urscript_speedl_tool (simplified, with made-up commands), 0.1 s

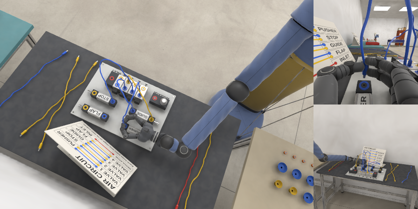R -67 1147 286, -91 5 41, 41 5 91, 1, tips 0 -14 158, 15 6 161, -15 13 160. Base. Camera 1251, 10 94 32, 99 -10 0

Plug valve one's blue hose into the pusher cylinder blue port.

speedl(in_tool([-0.009, -0.002, -0.004, -0.01, -0.06, -0.06]), a=5)
rq_move(255)
set_thumb([0.000, 0.000, 0.000])
set_index([0.000, 0.000, 0.000])
set_middle([0.000, 0.000, 0.000])
set_base([0.000, 0.000, 0.00])
